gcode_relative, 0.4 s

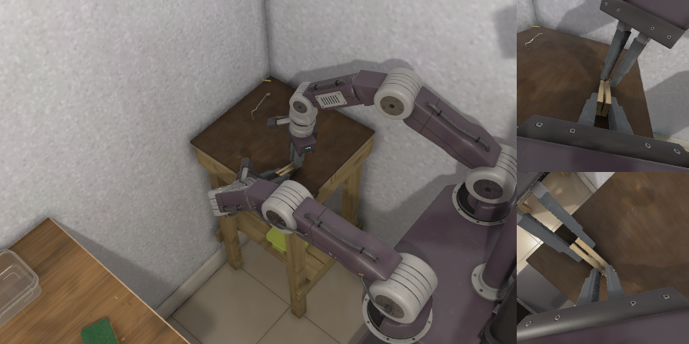R 559 -74 796, 13 3 -99, 86 -50 10, 15. L 564 -13 782, 4 -87 -49, -100 -4 0, 21. Camera -143 733 2053, 47 -43 -77, -74 -66 -8

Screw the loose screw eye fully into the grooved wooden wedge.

T1 G91 G1 X-0.2 Y0.2 Z-0.5 A-5.8 B0.8 C44.2 S14.8
T2 G91 G1 X0.0 Y0.0 Z0.0 A0.0 B0.0 C0.0 S1.4
